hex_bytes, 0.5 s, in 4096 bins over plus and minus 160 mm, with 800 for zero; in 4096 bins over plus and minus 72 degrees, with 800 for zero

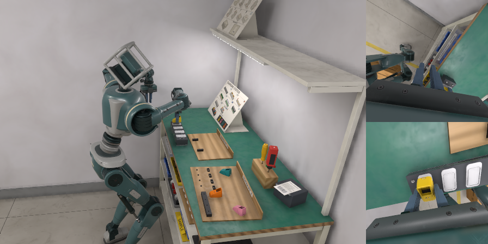R 0 916 1997, 0 100 0, 18 0 -98, 34. L -208 816 2081, 0 100 0, 89 0 46, 16. Base. Camera 997, 2 42 91, 100 -5 0

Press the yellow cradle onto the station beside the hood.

7F78008FC800800800FF7800800800800800800DB5800800800
